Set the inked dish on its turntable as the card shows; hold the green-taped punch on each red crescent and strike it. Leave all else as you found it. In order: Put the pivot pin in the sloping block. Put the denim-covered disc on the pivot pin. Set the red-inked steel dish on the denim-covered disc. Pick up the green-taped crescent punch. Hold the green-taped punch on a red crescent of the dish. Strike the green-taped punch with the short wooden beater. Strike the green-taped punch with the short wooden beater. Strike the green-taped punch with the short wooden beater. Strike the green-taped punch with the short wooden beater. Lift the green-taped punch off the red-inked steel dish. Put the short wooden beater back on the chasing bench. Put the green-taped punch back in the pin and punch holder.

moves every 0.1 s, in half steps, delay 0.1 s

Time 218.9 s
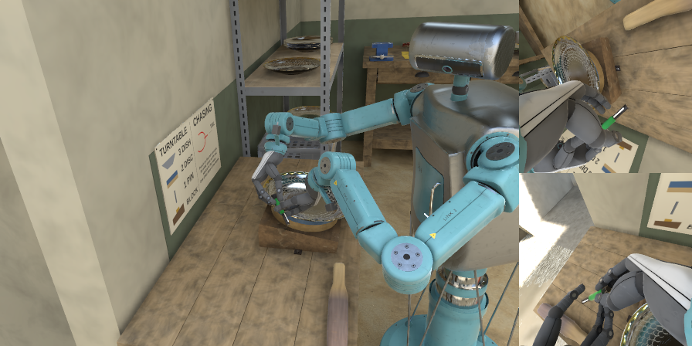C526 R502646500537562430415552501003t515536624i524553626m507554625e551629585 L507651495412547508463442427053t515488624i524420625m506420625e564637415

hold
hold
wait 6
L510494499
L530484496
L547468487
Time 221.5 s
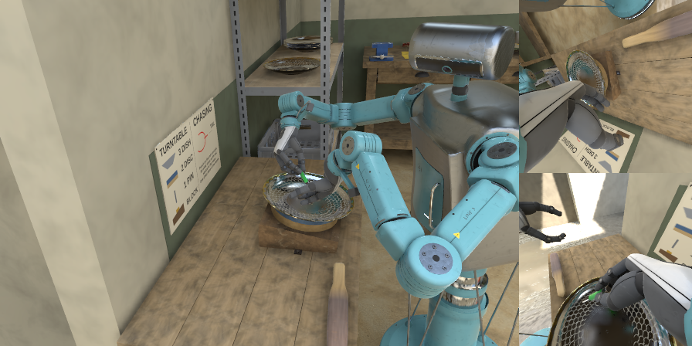C526 R522643540546579459418521447002t515536624i525552625m506554625e569630617 L517632479412547508463442427060t515491624i524416625m506416625e568628402

R537494571503466520500
R537492571501466520500
R539492571501466518500
R539494571503466518500
R537494571503466518500
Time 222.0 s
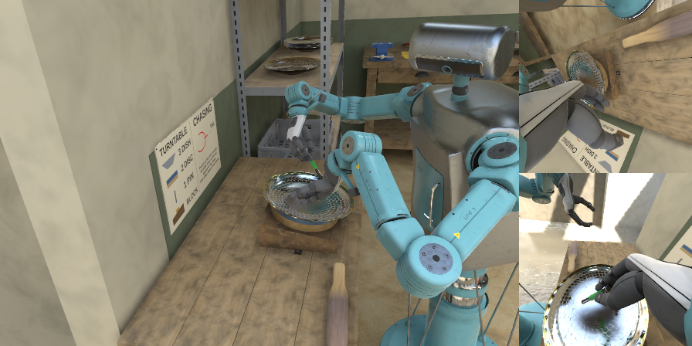C526 R531641560541587474436508424002t515536624i524553626m506554625e580627628 L517632479412547508463442427060t515491624i524416625m506416625e568628402

R537492571503464518500
R539494571501464518500
R539494571501466518500
R539496571503466518500e548468527
R539500571503466518500e550464526
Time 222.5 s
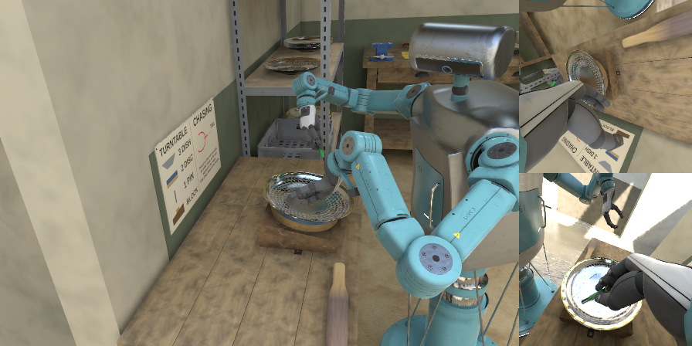C526 R541640579531594486462499408002t515536624i524553626m506554625e592622636 L517632479412547508463442427060t515491624i524416625m506416625e568628402

R539510571503466518500e554462524
R541524573503466518500e561454522
R541540573501466518500e567436521
R539556571501466518500
R539570569503466518500
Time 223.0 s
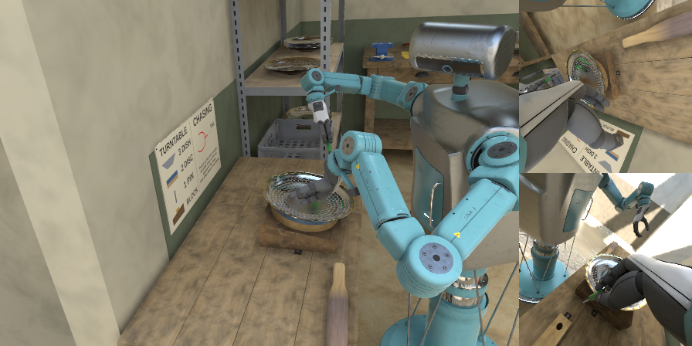C526 R551644598517598496492497400002t515536624i524553626m506554625e608610642 L517632479412547508463442427060t515491624i524416625m506416625e568628402

R537580569503466520500
R534586563501470518500
R530590556501474514500
R521584540501480510500
R511568519502490506500
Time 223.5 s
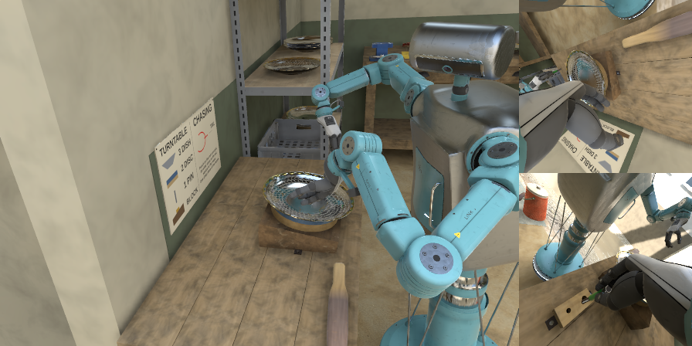C526 R560666615502600499519499402002t515536624i524553626m506554625e616595643 L517632479412547508463442427060t515491624i524416625m506416625e568628402

R504544502
R500518500
hold
hold
hold
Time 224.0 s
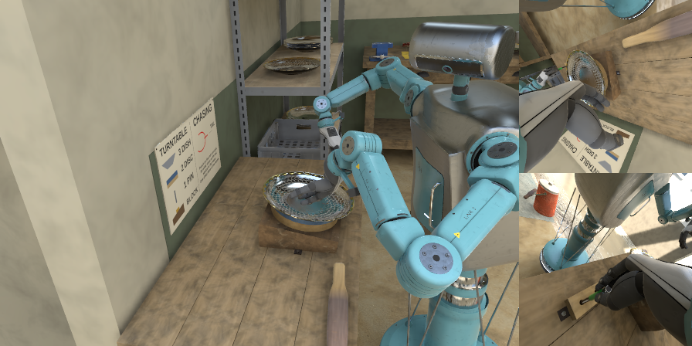C526 R561676618500600500524500403002t515536624i524553626m506554625e615599643 L517632479412547508463442427060t515491624i524416625m506416625e568628402

hold
R500500500
R500506500498500500500
R500510500496500500500
R500512502494502500500
R500512502494502500500
R500512500
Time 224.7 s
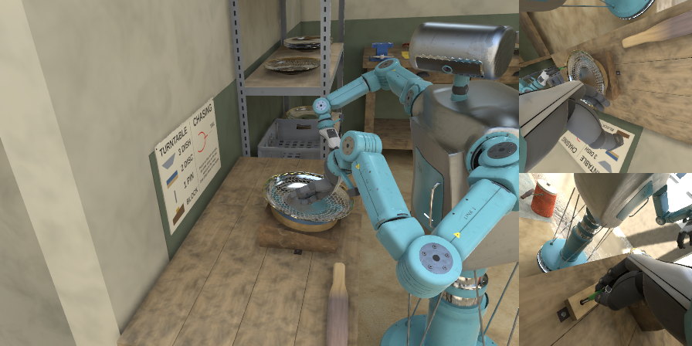C526 R561678618500600497523497403002t515536624i524553626m506554625e615600643 L517632479412547508463442427060t515491624i524416625m506416625e568628402

R500512500
R500510500
R500510500
R500512500
R500512500
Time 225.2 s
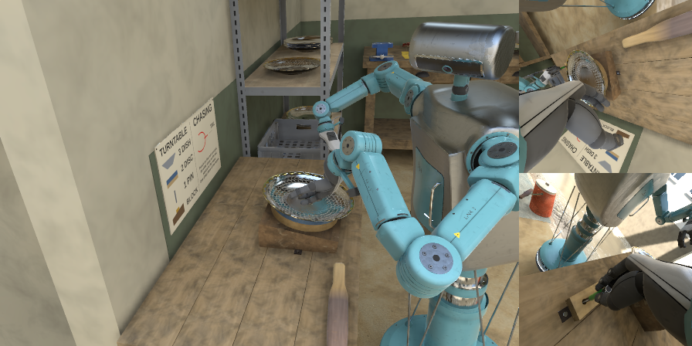C526 R561681618500600496523496403002t515536624i524553626m506554625e614602643 L517632479412547508463442427060t515491624i524416625m506416625e568628402

R500512500
R498510500
R498508500
R500504500
hold
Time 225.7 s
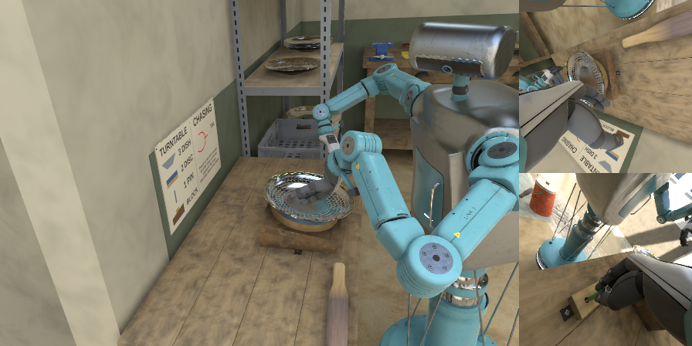C526 R561684618500600496523496403002t515536624i524553626m506554625e614604643 L517632479412547508463442427060t515491624i524416625m506416625e568628402

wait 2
Rt500508498i499495498m500496499
Rt500501500i500499500m500499500
Rt500499500i500501500m500501500
Rt500499500i500502500m500502500
Rt500498500i500502500m500503500
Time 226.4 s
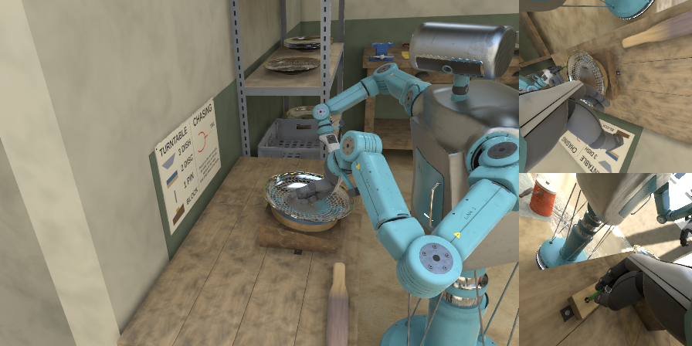C526 R561684618500600496523496403005t515534625i524554626m506555625e614604643 L517632479412547508463442427060t515491624i524416625m506416625e568628402

Rt500498500i500503500m500503500
Rt500492500i500512500m500509500
Rt500488500i500515500m500513500
Rt500484500i499516500m500517500
Rt500482500i499518500m500518500
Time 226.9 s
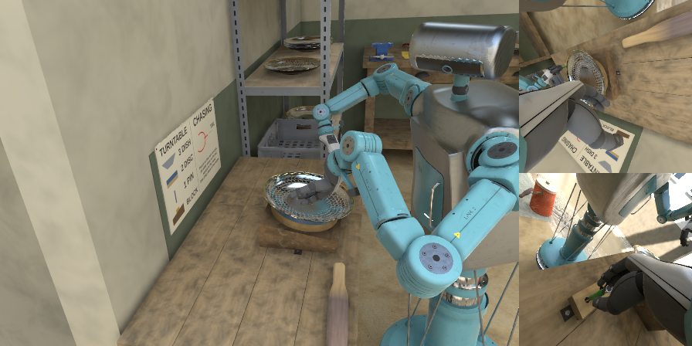C526 R561684618500600496523496403027t515525625i524567626m506567625e614604643 L517632479412547508463442427060t515491624i524416625m506416625e568628402

Rt500485500i500515500m500515500
Rt500492500
hold
hold
hold
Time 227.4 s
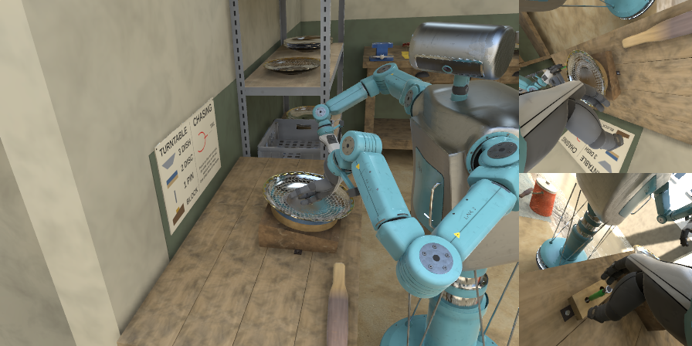C526 R561684618500600496523496403060t515509625i524584626m506584625e614604643 L517632479412547508463442427060t515491624i524416625m506416625e568628402

hold
hold
hold
hold
hold
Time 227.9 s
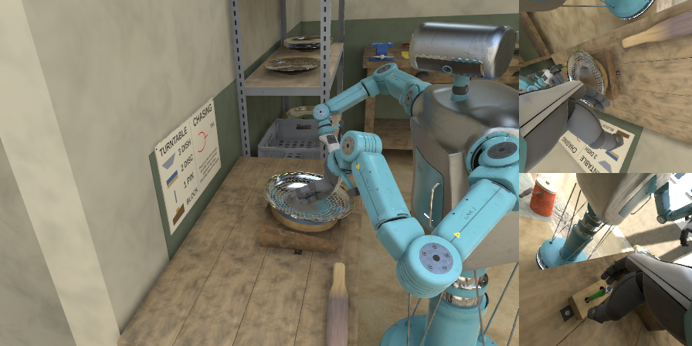C526 R561684618500600496523496403060t515509625i524584626m506584625e614604643 L517632479412547508463442427060t515491624i524416625m506416625e568628402

R500490500
R500470500
R498444500
R494420502
R490408503
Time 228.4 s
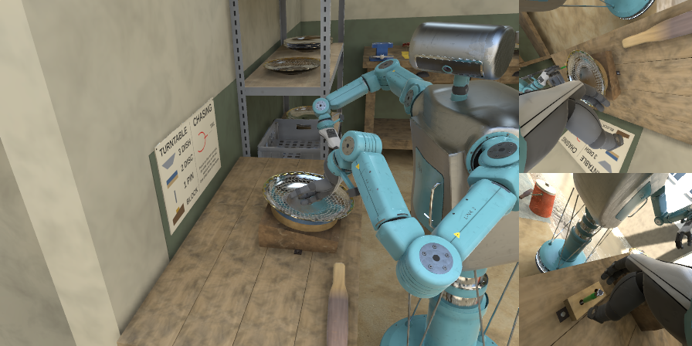C526 R561675618500600496523496403060t515509625i524584626m506584625e615601643 L517632479412547508463442427060t515491624i524416625m506416625e568628402

R486406503
R486418503
R488440503
R492464501
R496484500
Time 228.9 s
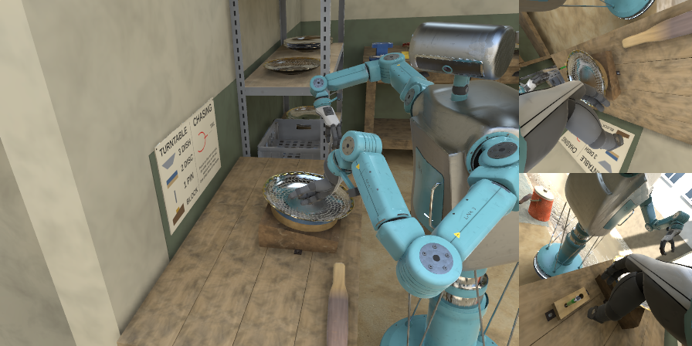C526 R557655619500600496523496403060t515509625i524584626m506584625e617594643 L517632479412547508463442427060t515491624i524416625m506416625e568628402

R500496500
hold
hold
hold
hold
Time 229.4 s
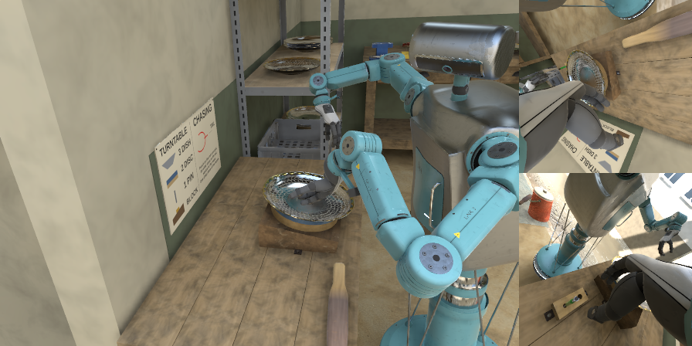C526 R557654619500600496523496403060t515509625i524584626m506584625e617594643 L517632479412547508463442427060t515491624i524416625m506416625e568628402

hold
hold
hold
hold
hold
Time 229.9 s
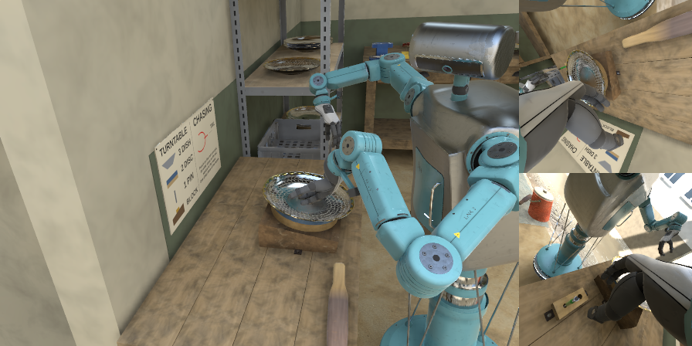C526 R557654619500600496523496403060t515509625i524584626m506584625e617594643 L517632479412547508463442427060t515491624i524416625m506416625e568628402

done
